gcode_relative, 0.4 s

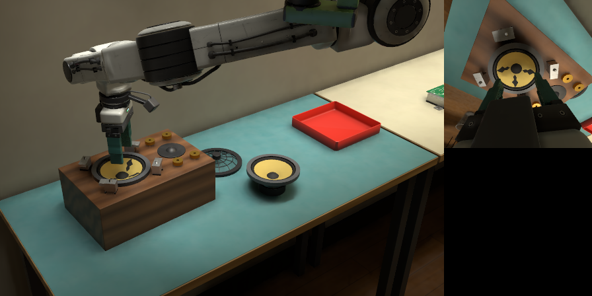R 876 -35 976, 0 -1 -100, 18 -98 0, 68. Base. Camera 329 967 1650, 25 -82 -51, -96 -29 0

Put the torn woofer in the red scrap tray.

G91 G1 X2.0 Y3.0 Z-5.2
